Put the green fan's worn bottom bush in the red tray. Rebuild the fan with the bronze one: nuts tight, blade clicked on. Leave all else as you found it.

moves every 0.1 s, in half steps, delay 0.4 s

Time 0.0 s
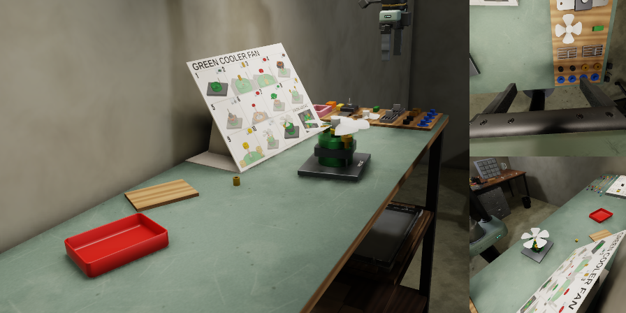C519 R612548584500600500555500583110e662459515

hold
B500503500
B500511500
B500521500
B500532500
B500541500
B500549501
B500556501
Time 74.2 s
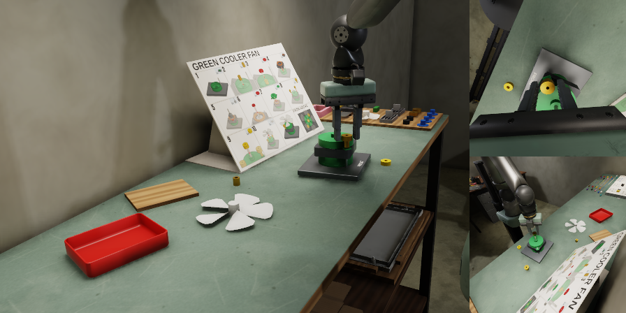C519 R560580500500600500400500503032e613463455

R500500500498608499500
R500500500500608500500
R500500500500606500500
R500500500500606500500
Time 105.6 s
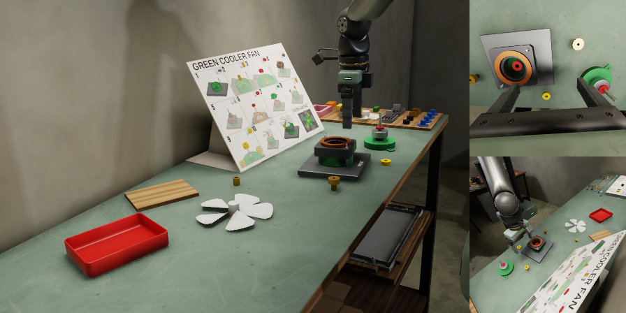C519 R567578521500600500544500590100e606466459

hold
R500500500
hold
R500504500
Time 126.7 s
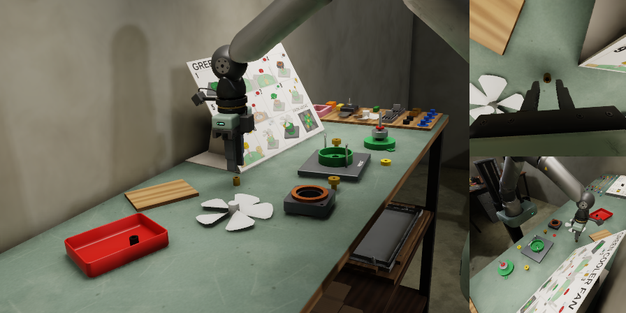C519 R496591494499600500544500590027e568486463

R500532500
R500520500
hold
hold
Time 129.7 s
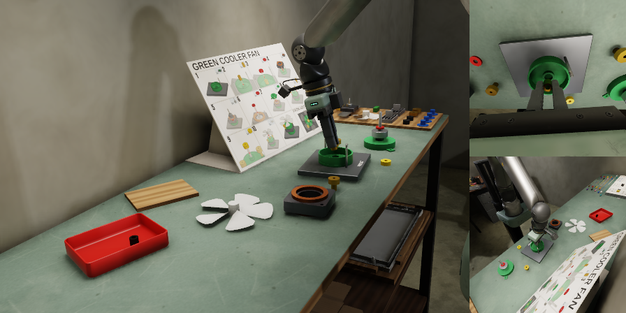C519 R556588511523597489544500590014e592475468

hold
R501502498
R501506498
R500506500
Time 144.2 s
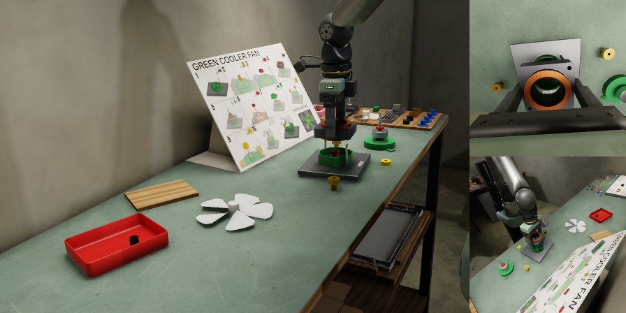C519 R556579511500600500544500590083e604465457

R500504500
R501504498
R501504498
R501504498
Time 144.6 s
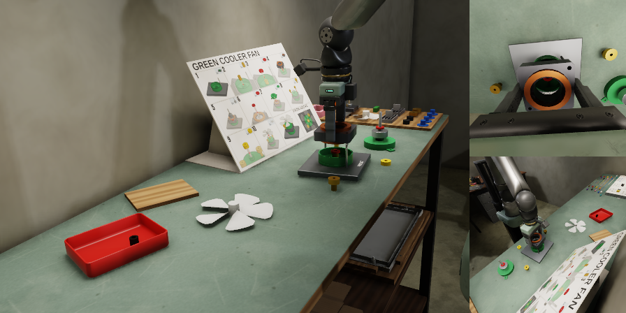C519 R556581511500600500544500590083e603466458

R500504500
R500504500
R500504500
R500504500
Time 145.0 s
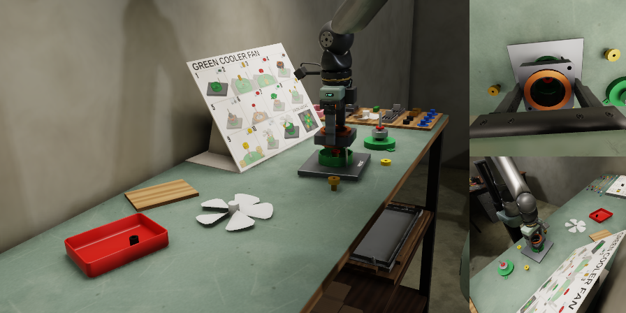C519 R556584511500600500544500590083e603467459

R500504500
R501504498
R501504498
R498504499
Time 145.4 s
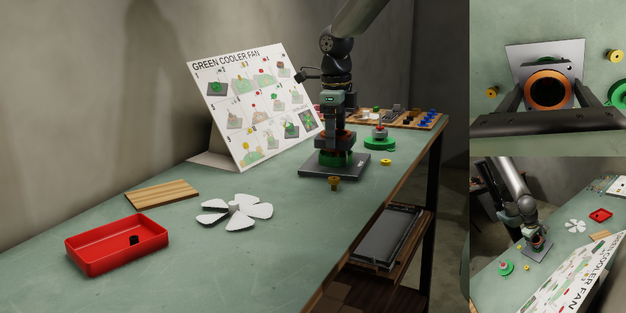C519 R556586511500600500544500590083e602467460

R498504499
R500504500
R500504500
R500504500
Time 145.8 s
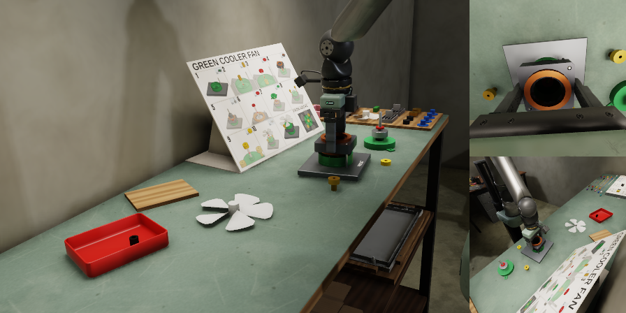C519 R556588511500600500544500590083e601468461

hold
hold
hold
R500502500500500500516
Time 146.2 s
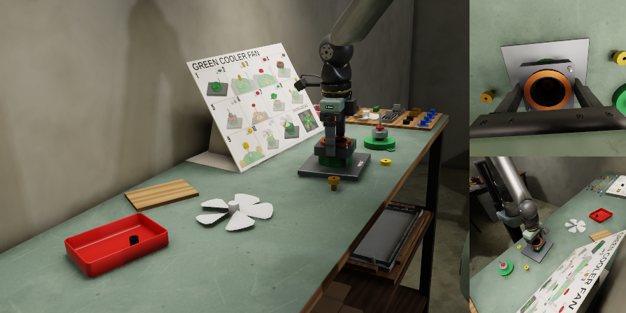C519 R556590511500600500544500590083e600469463

hold
hold
hold
R501492498
R501476498
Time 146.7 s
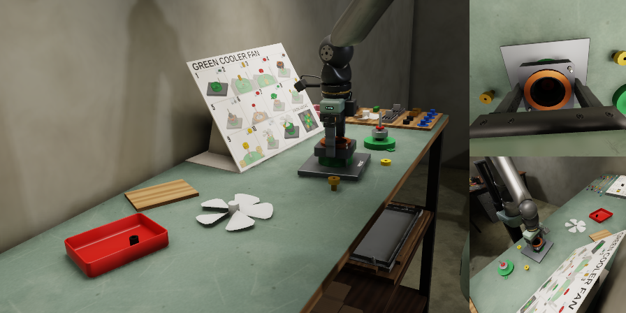C519 R556591511500600500544500590097e600469463

R502462501
R503454502
R513454512
R530458527
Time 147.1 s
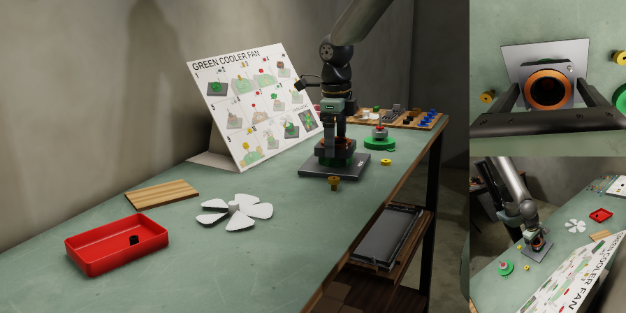C519 R556589511500600500544500590099e600469463

R546466545
R558472556
R566478562
R569482564
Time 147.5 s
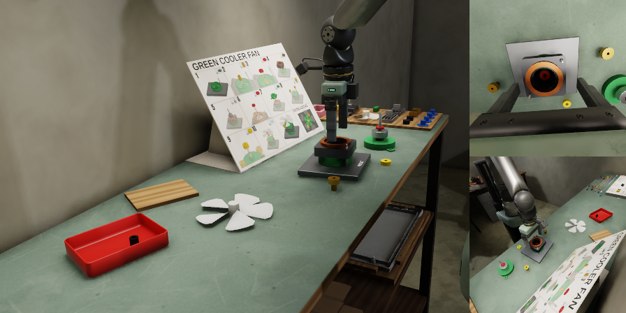C519 R559580513500600500544500590099e604466458

R571486566
R570490567
R568494563
R561496558
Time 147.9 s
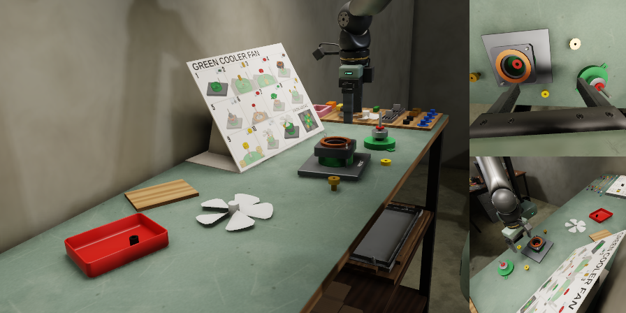C519 R572574526500600500544500590099e609465459

R551496548
R538498536
R523498522
hold
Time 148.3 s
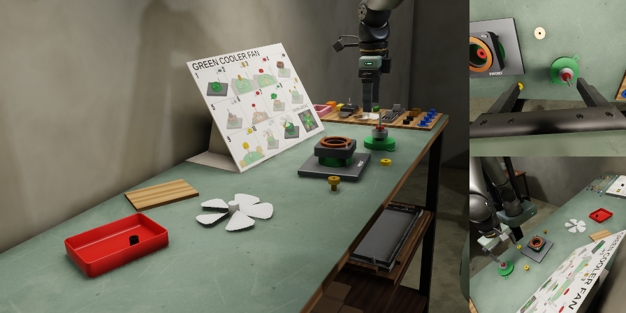C519 R587572540500600500544500590099e613467465

R502500501
hold
hold
R500510500500500500460
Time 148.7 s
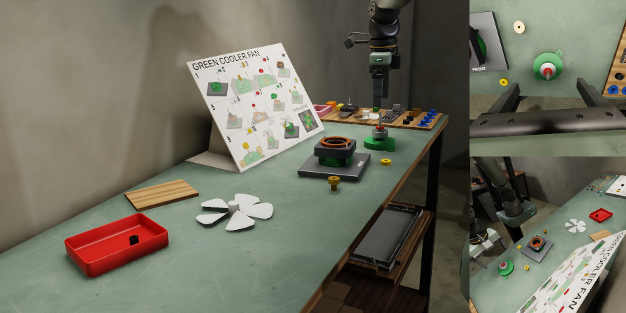C519 R594571547500600500544500590099e615470470

R500520500500500500460
R500524500500500500460
R500522500500500500464
R500524500
R500524500
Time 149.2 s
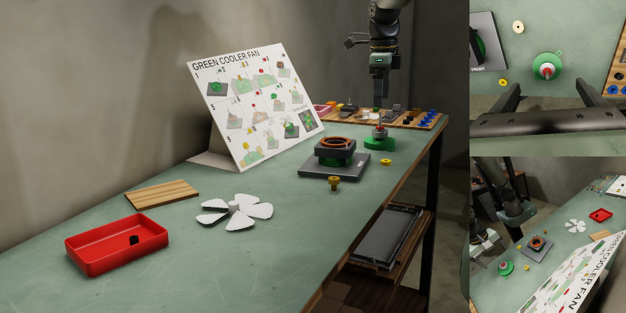C519 R594572547500600500544500590081e615470470

R500524500
R500524500
R500522500
R500520500
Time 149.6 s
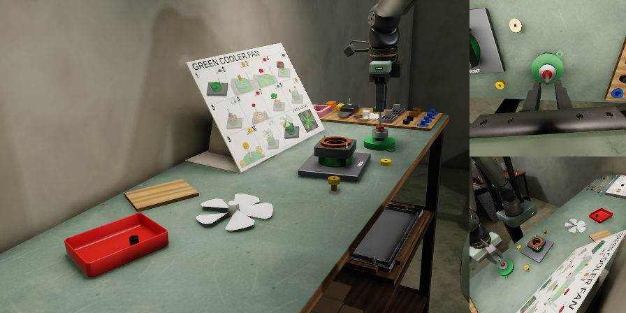C519 R594577547500600500544500590023e615471472

R500512500
hold
hold
R500500500500500500476
